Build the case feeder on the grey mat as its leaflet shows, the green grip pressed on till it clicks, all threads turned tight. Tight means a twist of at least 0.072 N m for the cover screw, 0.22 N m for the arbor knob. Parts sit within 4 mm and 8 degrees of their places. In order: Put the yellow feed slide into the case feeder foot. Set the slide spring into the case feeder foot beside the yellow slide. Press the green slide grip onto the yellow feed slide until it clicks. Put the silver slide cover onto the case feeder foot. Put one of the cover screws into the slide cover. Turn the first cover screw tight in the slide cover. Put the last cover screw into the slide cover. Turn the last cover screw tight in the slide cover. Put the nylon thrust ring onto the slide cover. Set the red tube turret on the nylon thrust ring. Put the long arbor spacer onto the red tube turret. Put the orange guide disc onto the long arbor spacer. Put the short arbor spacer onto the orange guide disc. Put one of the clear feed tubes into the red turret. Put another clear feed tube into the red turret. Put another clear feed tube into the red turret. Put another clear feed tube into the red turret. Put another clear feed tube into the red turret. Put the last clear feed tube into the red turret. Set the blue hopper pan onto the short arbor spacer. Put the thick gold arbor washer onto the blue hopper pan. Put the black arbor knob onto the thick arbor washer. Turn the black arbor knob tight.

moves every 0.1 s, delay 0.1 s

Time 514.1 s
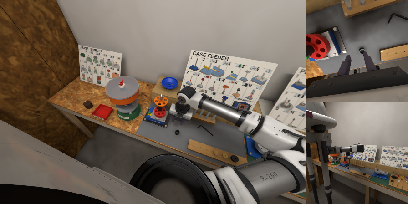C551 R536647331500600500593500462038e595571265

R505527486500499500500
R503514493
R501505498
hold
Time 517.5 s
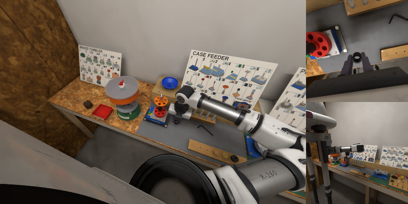C551 R533639334500600500593500464026e594568268

R486453522e491477523
R486453522e490478522
R486453521e489478521
R486454522e487478522
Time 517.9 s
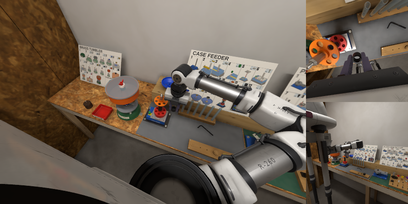C551 R527617344500600500593500464026e589556280

R484459526e485481526
R482466529e481482530
R482478528
R486489523
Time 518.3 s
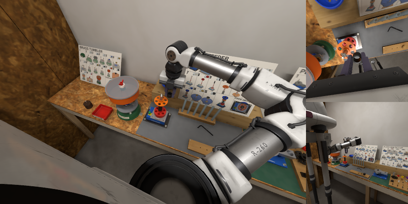C551 R521603354500600500593500464026e584550288

R492497513
R497499505
hold
hold
hold
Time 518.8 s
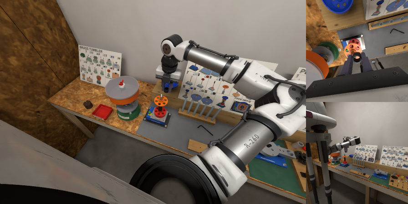C551 R518602359500600500593500464026e580549294

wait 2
R491500498
R483501496
R483505497
R489509498
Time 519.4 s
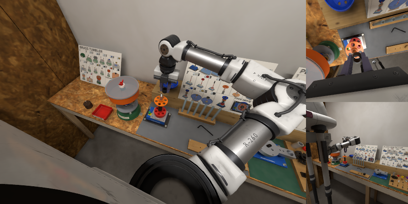C551 R514602358500600500593500464026e579549296

R495512499499501501500
R499512499
R500512500500500500500
R500513500e501503500
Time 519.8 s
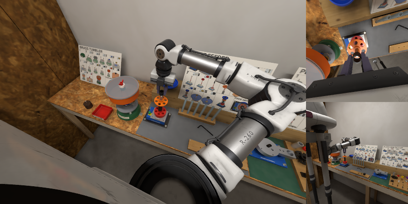C551 R511606357499600499593500463026e578551298

R500513500e500503501
R500512500e500503501
R500512500
R500512500
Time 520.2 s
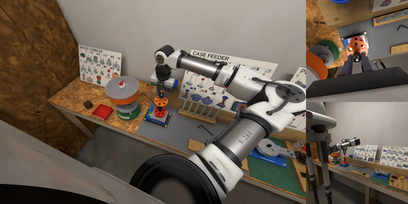C551 R511611357500600499593500463026e579552298

R500512500
R500512500
R500508500
hold
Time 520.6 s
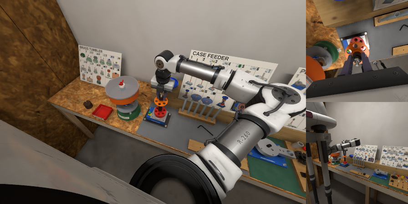C551 R511616357500600499593500463026e579555298

hold
R500501500500500500511
hold
hold
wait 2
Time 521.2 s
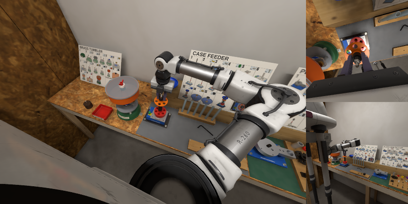C550 R511617357500600500593500463026e579555299

hold
hold
hold
R500489500
R500477500
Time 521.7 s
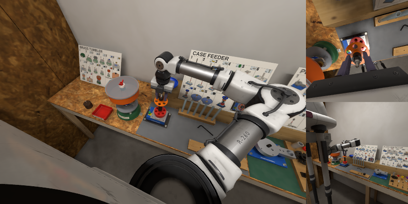C551 R511617357500600500593500463037e579555298

R501469500
R504469501500499500494e498484496
R516474504500497500500e502488491
R529483507500495500500e507495486
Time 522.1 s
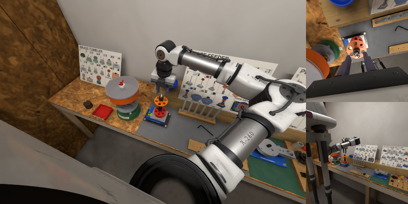C551 R514604358500600500594500465037e579549296

R540499508499493500500
R544514510500491500494
R545526510500491500494
R544529510500492499500e512518486
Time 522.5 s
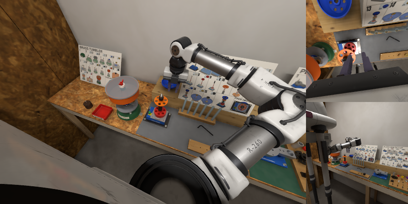C551 R531607362499600500597501476025e584555290

R543530509500492499500e510516487
R541528509500492499500e508515489
R534523507500493500500
R524517505500495500500
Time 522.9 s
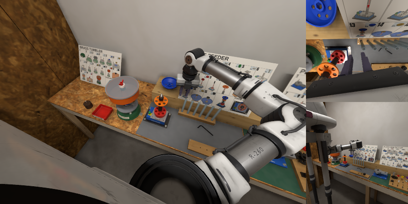C551 R547619365500600499599500487025e588561285

R513509503
hold
hold
hold
hold
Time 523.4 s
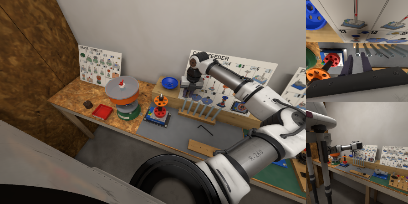C551 R551621366500600499599500489025e588563285

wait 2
R500507500
R501515500
R501519500
R500518500
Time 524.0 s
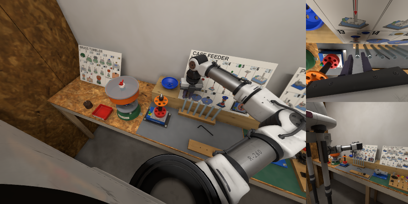C551 R551626366500600499599500489025e588566285

R500515500501500500500
R500511500
Re500500500
R500502500
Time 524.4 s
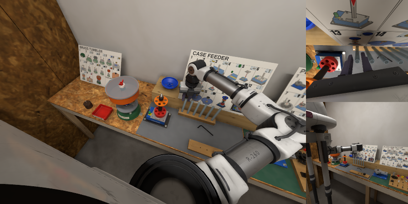C551 R551631366500600500599500489025e589568284

hold
R499500500500500500494
hold
R500500500
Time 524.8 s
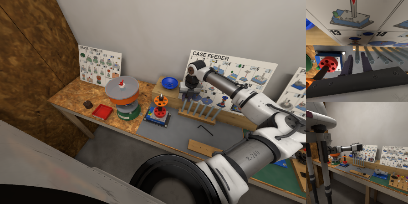C551 R551631366500600500599500489025e589568285

hold
hold
R500500500500500500494
hold
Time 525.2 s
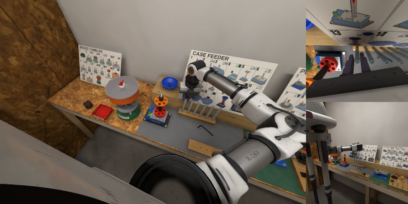C551 R551631366500600500599500489015e589568285

R500500500500500500495
hold
R500500500500500500495
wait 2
R499488500
R498476501500499500500
R492468503500495500500e496483505
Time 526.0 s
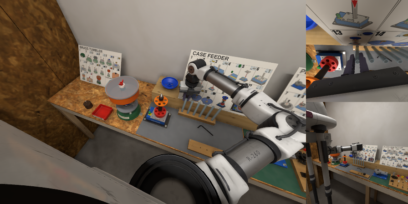C551 R551626366500600500599500490014e588566285

R484465505500491500500e493480510
R475462508500487500500e489480517
R469460511499483500500e486483522
R466460512499481500500e483483525
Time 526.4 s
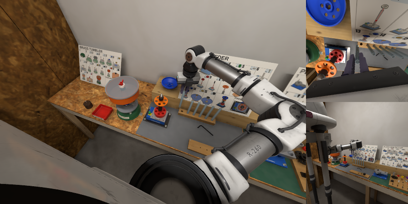C551 R543613369500600500600500504014e586560288

R464460512500481500500e482481523
R465460511500481500500e480480523
R464460510500481500500
R463463504500481500500
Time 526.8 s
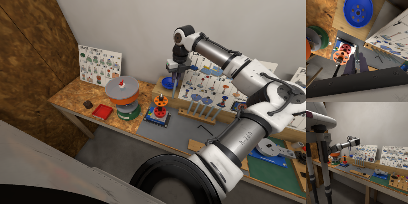C551 R529596374500600500595500531014e578552298

R460467495500481500500
R460476482500482500500e488486508
R462485473500483500500
R473498476500488500500
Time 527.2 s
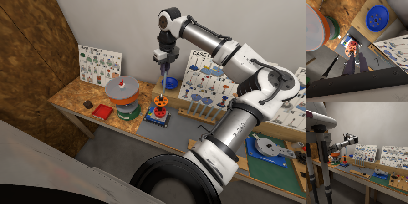C551 R513584370500600500584500555014e571546305

R483508484500493501500
R493509493499497501500
R498504498
hold
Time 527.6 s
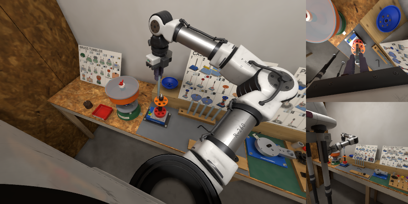C551 R506586364500600500578500563014e571547305

hold
hold
R500500500
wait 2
R500502500
R500504500
R500504500501500501500
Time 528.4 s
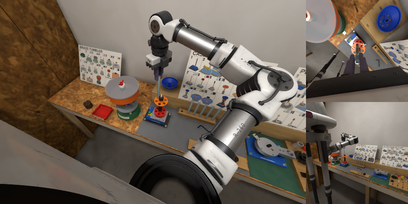C551 R506586364500600500578500563014e571547305

R500502500
R500505500500500500500
R500510500
R499509500
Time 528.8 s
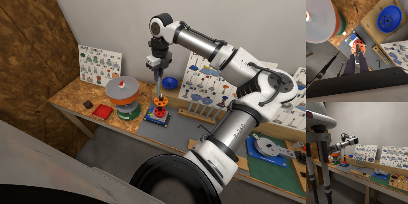C550 R506587364499600500578501563014e572548305

hold
hold
hold
R501510501e502503499
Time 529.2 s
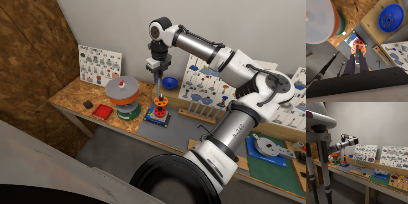C551 R506590364499600500578501563014e572549305

R501522501e504509499
R500532500e505515500
R500536500e505516500
R500537500e505517500
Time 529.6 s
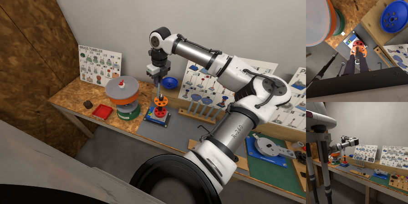C551 R506601364499600500578501563014e574554305

R500533500e504516500
R500525500e502513501
R500517500e502509500
R500512499e501505500
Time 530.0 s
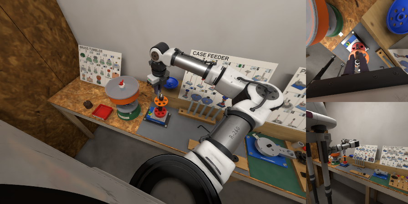C551 R506612364499600500578501563014e574559305

R500510500
R500506500
hold
R500500500
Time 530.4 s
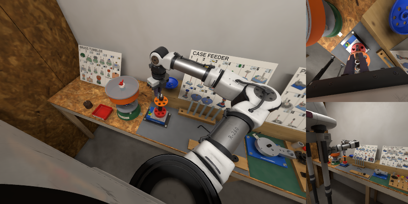C551 R506615364499600500578501563014e575560306

hold
R500501500
R500506500
R500510500500500500510
R500508500500500500507
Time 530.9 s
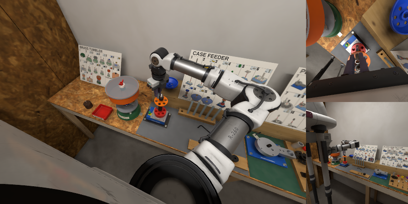C551 R506617364499600500578501563014e575562306

hold
R500501500
hold
hold
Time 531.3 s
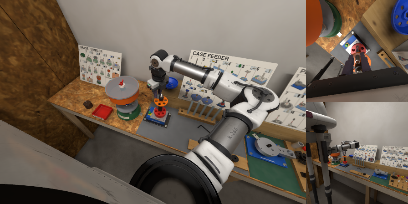C551 R506618364499600500578501563021e575562306

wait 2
R500488500
R500477500
R501469501500501500500e498484499
R505470504500503500503e498483498
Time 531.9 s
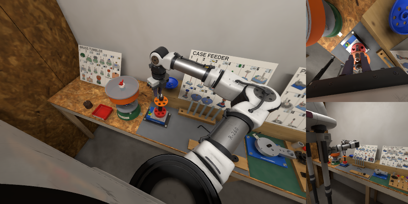C551 R506614364499600500578501563021e575560305

R518481513500508500500e501490496
R532496521500514500504e504498494
R542507522500520500500e508503491
R547512518500524500500e511505487
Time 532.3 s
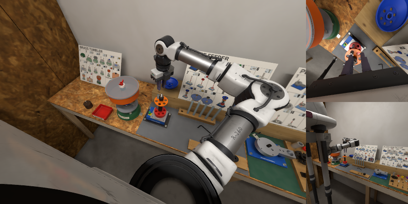C550 R513606369499600500584501554025e575556304

R550515506500526500500e515506481
R551517494500528500500e519506473
R550517487500529499500e521506468
R549517484500529499500e519506468
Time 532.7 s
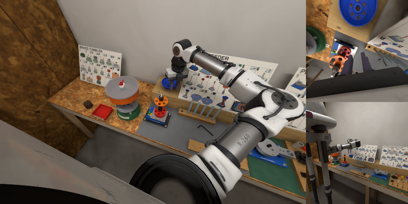C551 R533611372499600500598501520025e581558296

R548516483500529500500e518506466
R547516483500528500500e515507469
R539513486500523500500e511505475
R528510490500516500500e507502482
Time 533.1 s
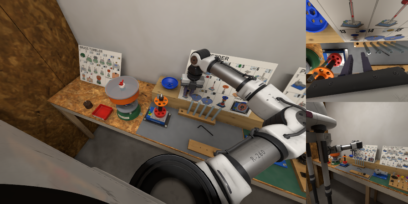C551 R555619364500600500597500474025e590562280

R515505495500509500500e503501492
hold
hold
R500500500
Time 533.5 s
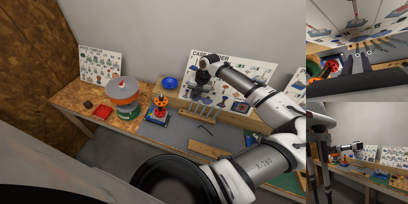C551 R561621362500600500593500464025e591562278

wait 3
R500508500
R500516500
R500519500
R500517500
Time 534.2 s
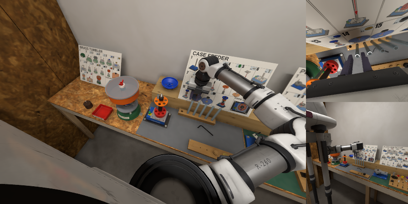C551 R561624362500600500593500464025e591564278

R500515500
R500511500
R500506500
hold
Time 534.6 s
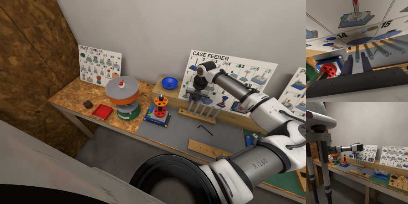C551 R561630362499600500593500464025e591568278

hold
R500500500500500499494
hold
hold
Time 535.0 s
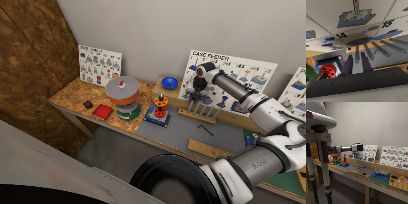C551 R561631362500600500593500464019e591568278

R500500500500500500494
hold
R500500500500500500495
hold
R500500500500500500495
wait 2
R500488500e499492501
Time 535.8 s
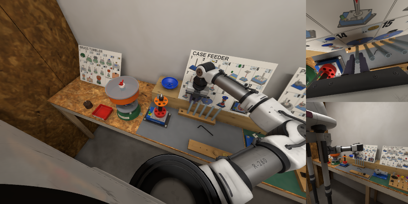C551 R561631362500600500593500464014e591568278

R498476500e499485499
R492467501e497481503
R484464501e496482505
R475461502e493479510
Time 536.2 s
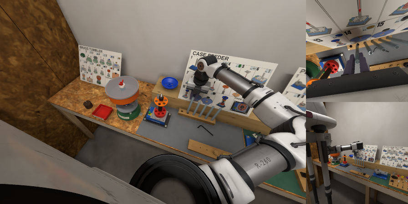C551 R558619363500600500593500464014e590561279

R468459501e491478513
R465457502e489477515
R465457502500500501500e488478515
R466458502e487478515
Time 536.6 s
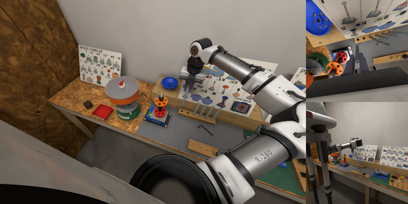C551 R546604363501600500593499464014e587554283

R465458502e485477516
R464459502e483477517
R463462502e482479518
R458475502e481483520
